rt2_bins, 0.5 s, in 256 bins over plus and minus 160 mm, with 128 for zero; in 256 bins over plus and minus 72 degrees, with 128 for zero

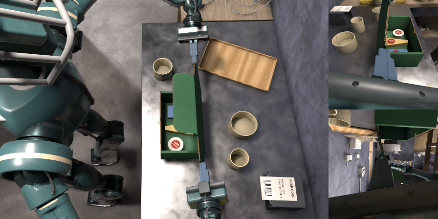R 496 -196 1035, 1 93 -37, -96 -9 -26, 0. L 498 191 1033, 1 -93 -38, -97 9 -24, 0. Base. Camera 363 -421 1971, 2 41 -91, 100 -3 1

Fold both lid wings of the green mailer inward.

0 101 140 120 128 128 128 255 100 118 121 128 128 128 255 128 128 128
